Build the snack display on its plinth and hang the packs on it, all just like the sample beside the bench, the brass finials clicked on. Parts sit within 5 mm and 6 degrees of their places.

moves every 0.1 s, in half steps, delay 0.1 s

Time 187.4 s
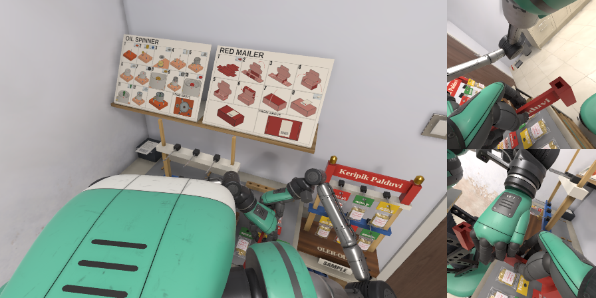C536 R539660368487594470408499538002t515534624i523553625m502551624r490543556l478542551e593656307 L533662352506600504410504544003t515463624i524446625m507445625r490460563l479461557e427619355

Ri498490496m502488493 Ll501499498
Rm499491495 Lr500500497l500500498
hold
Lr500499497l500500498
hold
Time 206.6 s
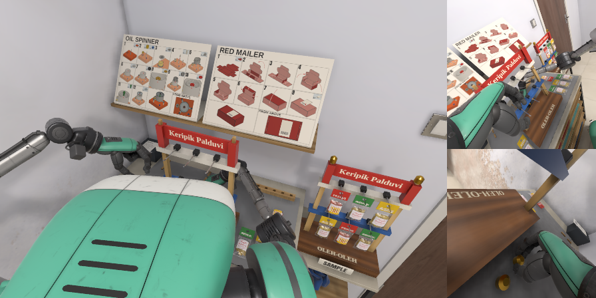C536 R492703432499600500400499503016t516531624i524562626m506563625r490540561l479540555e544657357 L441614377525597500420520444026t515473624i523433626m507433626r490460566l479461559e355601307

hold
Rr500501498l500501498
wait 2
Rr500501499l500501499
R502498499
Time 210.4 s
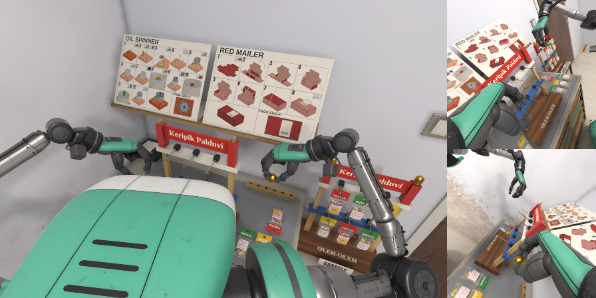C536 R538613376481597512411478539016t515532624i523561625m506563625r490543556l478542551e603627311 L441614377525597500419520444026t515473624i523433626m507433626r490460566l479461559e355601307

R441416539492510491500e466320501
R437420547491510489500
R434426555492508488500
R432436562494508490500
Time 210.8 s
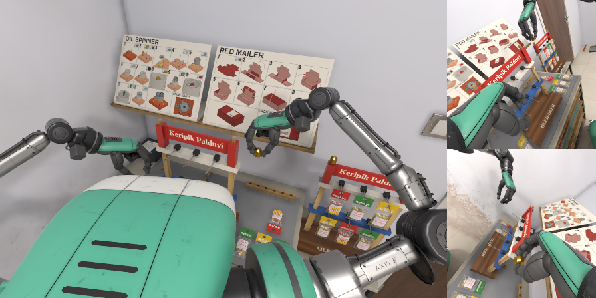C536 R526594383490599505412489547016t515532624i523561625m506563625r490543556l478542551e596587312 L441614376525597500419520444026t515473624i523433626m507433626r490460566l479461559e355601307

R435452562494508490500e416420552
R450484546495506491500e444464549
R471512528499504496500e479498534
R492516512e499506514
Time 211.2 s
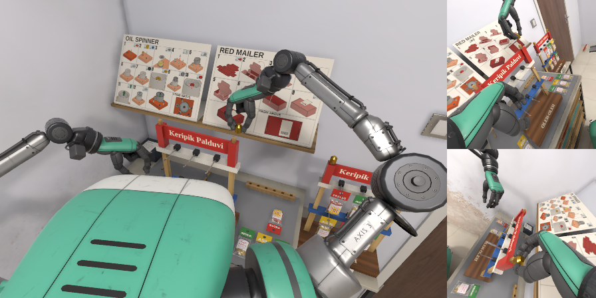C536 R512584395499600500414499551016t515532624i523561625m506563625r490543556l478542551e579569322 L441614377525597500420520444026t515473624i523433626m507433626r490460566l479461559e355601307

R503506503e503504503
Re501502502
hold
R497498500502500499500
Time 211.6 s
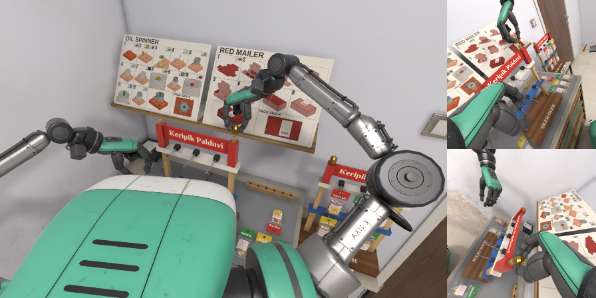C536 R511586397499600500415499552016t515532624i523561625m506563625r490543556l478542551e579570324 L441614376525597500419520444026t515473624i523433626m507433626r490460566l479461559e355601307

R496500495504500499500
R495502491507500499500
R498504491
R500506494
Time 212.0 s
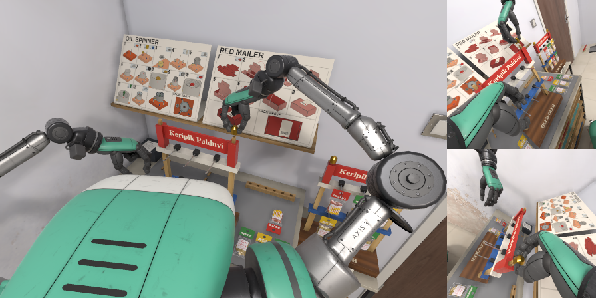C536 R510587396500600503415498552016t515532624i523561625m506563625r490543556l478542551e580570323 L441614377525597500420520444026t515473624i523433626m507433626r490460566l479461559e355601307

R500508500
R498508501
R500510500
R500510500
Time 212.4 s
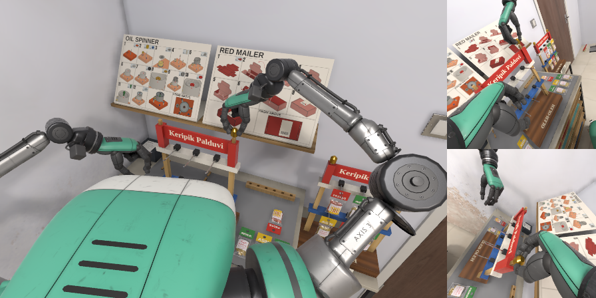C536 R510588396500600504415498552016t515532624i523561625m506563625r490543556l478542551e580570322 L441614377525597500420520444026t515473624i523433626m507433626r490460566l479461559e355601307

R500508500
R502506499
R502504499
hold
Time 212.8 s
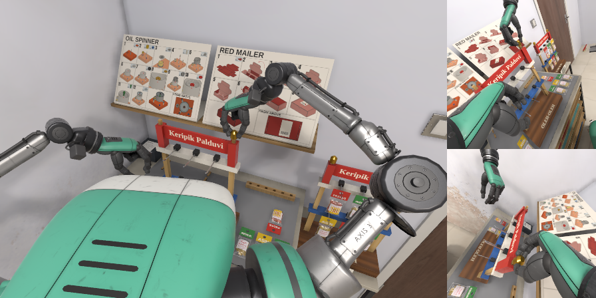C536 R510590396500600504415498552016t515532624i523561625m506563625r490543556l478542551e581571322 L441614377525597500420520444026t515473624i523433626m507433626r490460566l479461559e355601307

Rt499511497
hold
hold
R500502500t501512497i500494499
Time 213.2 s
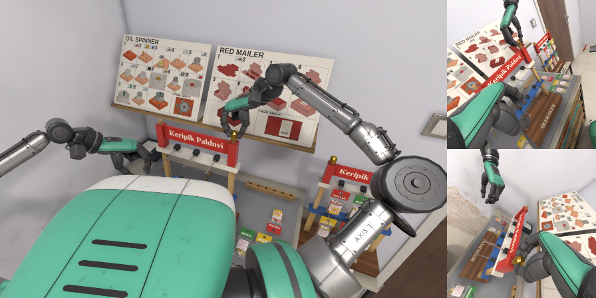C536 R510591396499600504415498552016t514532624i523561625m506563625r490543556l478542551e581571322 L441614377525597500420520444026t515473624i523433626m507433626r490460566l479461559e355601307

R500506500498500501500m500493498
R500508500
R500506500t501509497i499496498m500495498
Rt500503499i499499499m500498499
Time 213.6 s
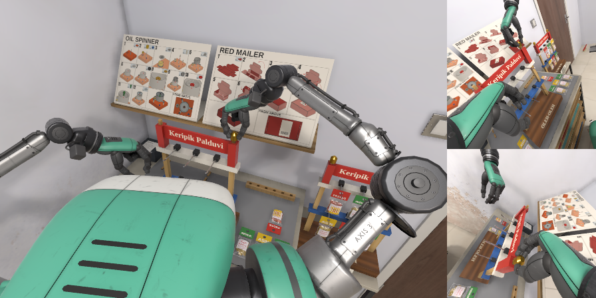C536 R510592396499600503415498552015t514532624i524560626m506563625r490543556l478542551e582572323 L441614377525597500420520444026t515473624i523433626m507433626r490460566l479461559e355601307

Rt500499500i500501500m500501500
Rt500499500i500502500
Rt500498500i500502500m500502500
Rt500498500i500503500m500503500
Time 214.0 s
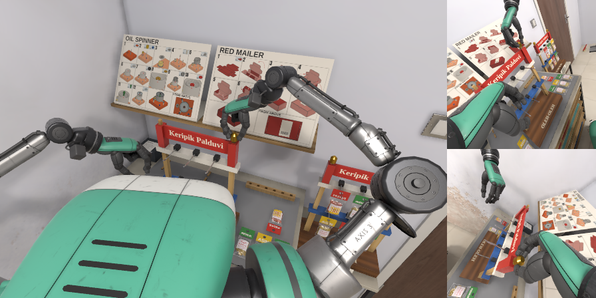C536 R510592396499600503415498552018t513530624i524562625m506565625r490543556l478542551e582572323 L441614377525597500420520444026t515473624i523433626m507433626r490460566l479461559e355601307

Rt500496500i500506500m500505500r500499501l500499501
Rt501496500m500503500r500500503
Rm500501500r500499504l501498505
Rt501499500r500499507l501499504
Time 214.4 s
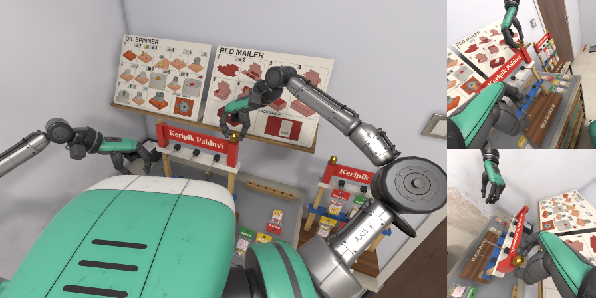C536 R510592396499600503415498552027t513526624i524567625m506569625r490542557l478541552e582572323 L441614377525597500420520444026t515473624i523433626m507433626r490460566l479461559e355601307

R499498498t501500500r500498506l501498504
R500488500499500498500l501499503
R498476501497500500500r500499503
R497470503497500500500l501500502
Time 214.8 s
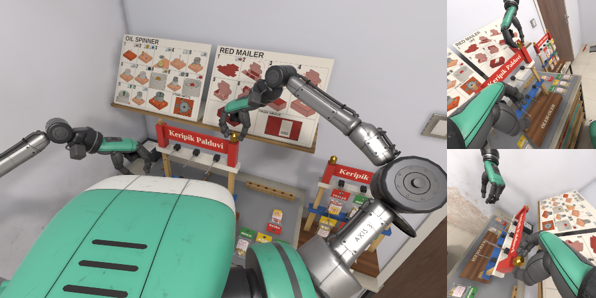C536 R510591396499600503415498552028t515525624i524568625m506569625r490540564l478538557e581571323 L441614377525597500420520444026t515473624i523433626m507433626r490460566l479461559e355601307

R497472503497500500500e486492512
R498484501497500500500e494498511
R500494500l500501501e500502506
hold
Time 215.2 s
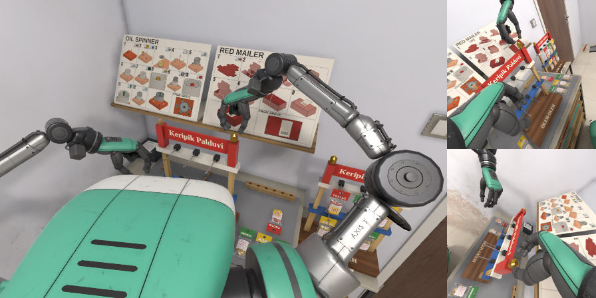C536 R510586396499600500415499552028t515525624i524568625m506569625r490540566l479538559e579570325 L441614377525597500420520444026t515473624i523433626m507433626r490460566l479461559e355601307

Rt500503500i500498500m500497500
R500500500t500509500i500492500m500491500
Rt500502500i500498500m500499500
Rt501506499i499497500m500497499r500500499l500500499
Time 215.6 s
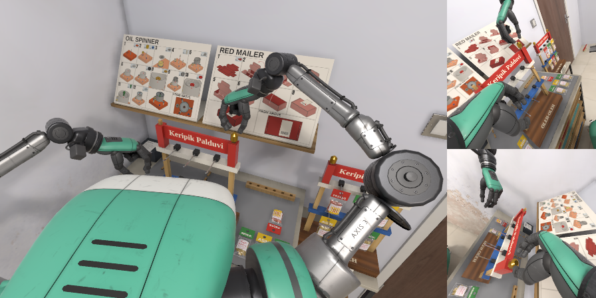C536 R510586396499600500415499552023t515528625i524566625m506565626r490540566l479539559e579570325 L441614377525597500420520444026t515473624i523433626m507433626r490460566l479461559e355601307

Rt500503500i500497500m500496500r500501500l500500501
Rt500504500m500495500
Rt500503500i500495500m500495500l500500501
Rt500503499i500498499m500499499
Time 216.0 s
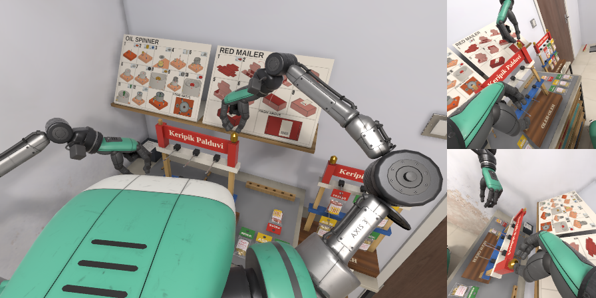C536 R510586396499600500415499552013t515533624i524561625m506560625r490541566l478539560e579570325 L441614377525597500420520444026t515473624i523433626m507433626r490460566l479461559e355601307

Rt501507498i499496499m500497499r500500498l501500498
Rt500499500i500499500m501500500r500499500l501500500
Rt500503500i500498500m500498500r500500499l501500499
Rt500506498i500497499m500496499r500500497l500500497
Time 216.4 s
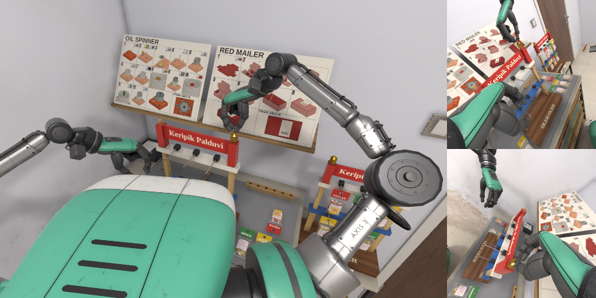C536 R510586396499600500415499552005t516538623i523557625m506558625r490541565l479539559e579570325 L441614377525597500420520444026t515473624i523433626m507433626r490460566l479461559e355601307

Rt501510497i499495499m499495498r500500497l501500497
Rt499497501i500501501m500502501r500500502l500500501
Rr500500502l500500502
Rr500500502
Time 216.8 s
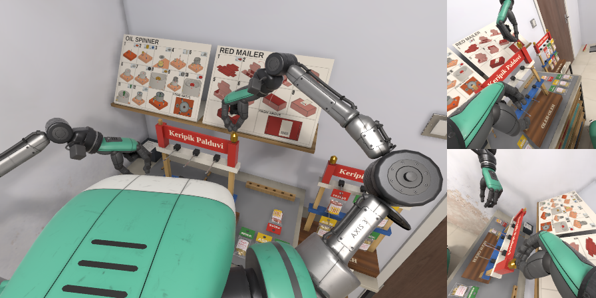C536 R510586396499600500415499552000t516543622i523555625m506554624r490540563l479539557e579570325 L441614377525597500420520444026t515473624i523433626m507433626r490460566l479461559e355601307

Rt500497501r500500501l500500501
hold
R500504500
R501508502
R501512502
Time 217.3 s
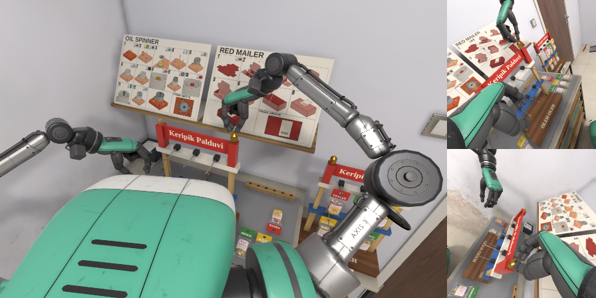C536 R510586396499600500415499552007t515536624i523557625m506558625r490540566l478539559e579570325 L441614377525597500420520444026t515473624i523433626m507433626r490460566l479461559e355601307

R500514500
R502514499
R502512499
R500516500
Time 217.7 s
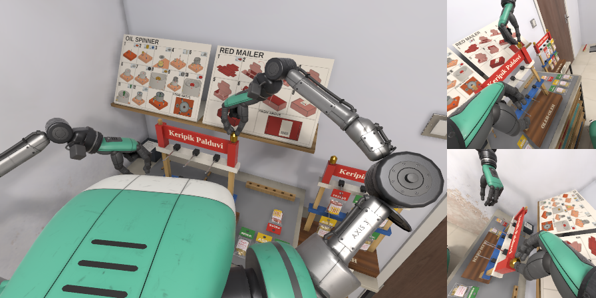C536 R510589396499600500415499552007t515536624i523557625m506558625r490540566l478539559e580571325 L441614377525597500420520444026t515473624i523433626m507433626r490460566l479461559e355601307

R500522500m500499500
R501526502
R504530505 L500500503
R504534505m500499501
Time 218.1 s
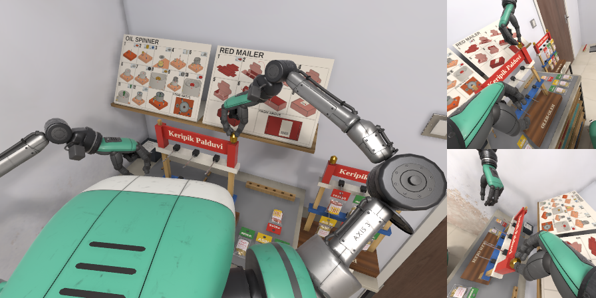C536 R509589396498600502415498552008t515535624i523557625m506558625r490540566l478539559e581571324 L441614376525597500420520444026t515473624i523433626m507433626r490460566l479461559e355601307

R502534506t500502500
Rm500496500
Rt500504500
Rt500505499m500495499
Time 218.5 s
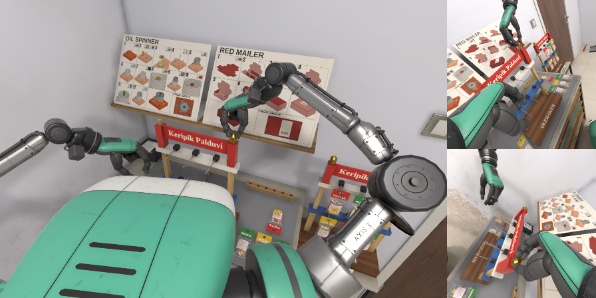C536 R510590396498600502415497553011t515533625i524558625m506560626r490540566l478539559e581572324 L441614376525597500420520444026t515473624i523433626m507433626r490460566l479461559e355601307

Rt500506499
hold
R502532506t501507499m500494498
R504534505
R504536505t501508499m500493498
R502538506t501509498
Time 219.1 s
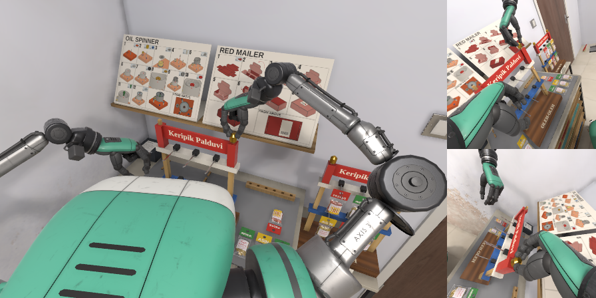C536 R510590396498600502415497553011t515533625i524558626m506560626r490540566l478539559e581572324 L441614376525597500420520444026t515473624i523433626m507433626r490460566l479461559e355601307

Rm500492497
Rt501510498
Rm500491497
Rt501510498
R504536507t501511497m500490496
R505524506i500499499
R505512506t500509497i500502499m499492496
